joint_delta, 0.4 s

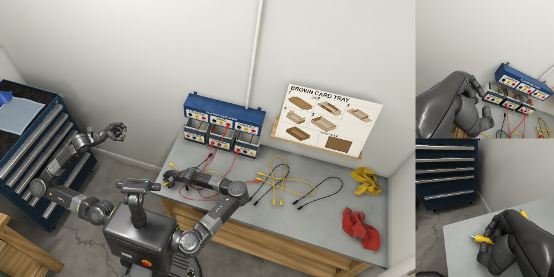R joints 100 27 -109 109 -93 26 -138, 397 78 -2, -38 33 -87, 65 76 0, 0, tips 18 35 106, 19 57 107, 7 43 68, -10 39 61, -21 39 55. L joints 142 88 -92 123 -78 54 -93, 430 261 372, 31 -85 -42, -94 -34 0, 10, tips 17 -29 107, 18 -65 108, 6 -43 74, -10 -40 66, -21 -39 60. Torso joints 196. Base. Camera -314 -444 1602, 56 20 -81, 33 -94 -1

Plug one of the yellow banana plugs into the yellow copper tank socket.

R540518527531505524574499t501504498i501496498m500500495r500501496l500501497 L500500500500500500500501t500500500i500500500m500500500r500500499l500500499 B500500500
